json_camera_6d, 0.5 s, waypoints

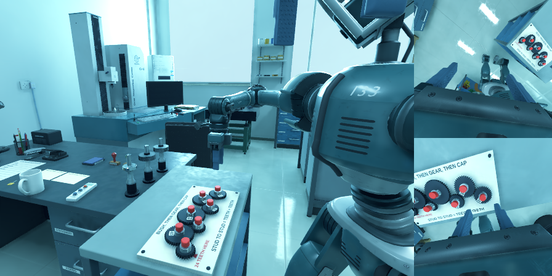R 41 93 816, 0 97 25, 30 -24 92, 50. L 92 -97 184, 0 97 26, -15 -25 96, 110. Base. Camera 445, 0 -97 -26
{"right": {"position": [0.041, 0.093, 0.816], "rotation": [-0.953, -0.077, 0.292, 0.302, -0.241, 0.922], "gripper": 0.050}, "left": {"position": [0.092, -0.097, 0.184], "rotation": [-0.989, 0.038, -0.141, -0.146, -0.255, 0.956], "gripper": 0.110}, "base": [0.000, 0.000, 0.000]}

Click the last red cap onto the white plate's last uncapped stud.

{"done": true}
